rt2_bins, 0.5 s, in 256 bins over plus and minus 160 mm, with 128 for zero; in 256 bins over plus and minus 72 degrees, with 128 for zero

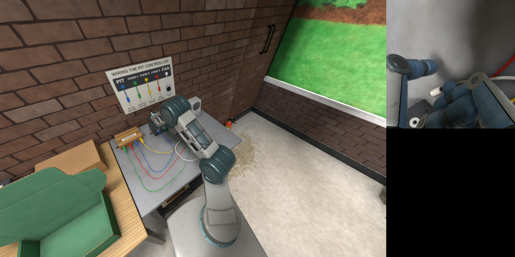R 664 -61 27, 24 -53 -81, 24 84 -48, 18, tips 0 -39 157, -16 0 125, 0 -2 149, 23 0 96. Base. Camera 14 132 738, 64 -27 -72, -39 -92 0

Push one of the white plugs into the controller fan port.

0 132 130 112 126 128 125 228 128 128 128 128 128 128 128 128 128 128 128 128 128 128 128
